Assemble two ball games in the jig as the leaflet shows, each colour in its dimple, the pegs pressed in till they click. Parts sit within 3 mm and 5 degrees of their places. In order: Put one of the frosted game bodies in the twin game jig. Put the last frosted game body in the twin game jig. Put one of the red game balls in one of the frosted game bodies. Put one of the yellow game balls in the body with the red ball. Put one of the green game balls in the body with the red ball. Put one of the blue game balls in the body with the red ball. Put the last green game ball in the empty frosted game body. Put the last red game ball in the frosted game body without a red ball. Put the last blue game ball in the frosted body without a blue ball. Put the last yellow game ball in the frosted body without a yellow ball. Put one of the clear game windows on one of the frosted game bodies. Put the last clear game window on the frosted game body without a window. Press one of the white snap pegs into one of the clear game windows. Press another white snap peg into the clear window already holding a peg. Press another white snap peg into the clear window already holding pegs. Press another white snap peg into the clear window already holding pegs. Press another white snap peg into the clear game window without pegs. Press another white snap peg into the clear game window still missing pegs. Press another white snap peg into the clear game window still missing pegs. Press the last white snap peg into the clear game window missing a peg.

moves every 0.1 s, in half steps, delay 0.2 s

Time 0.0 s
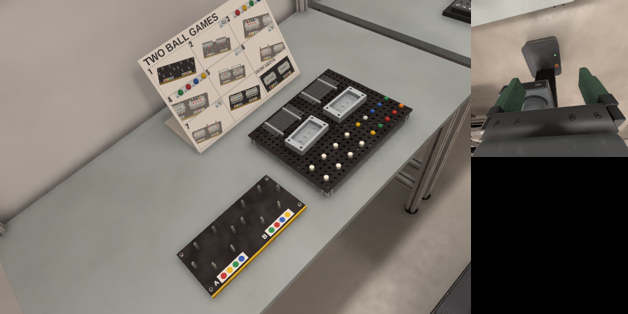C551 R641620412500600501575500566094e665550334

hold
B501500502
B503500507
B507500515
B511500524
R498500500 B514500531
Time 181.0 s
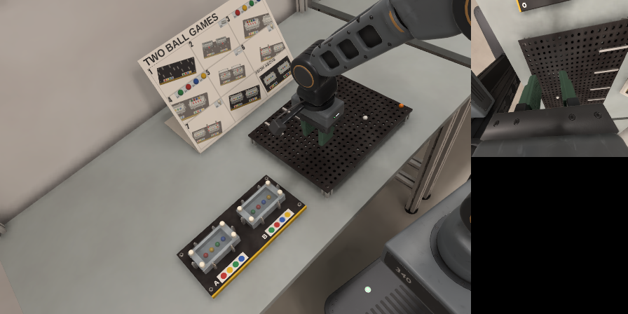C551 R518658384500600501433499574034e562554336

done
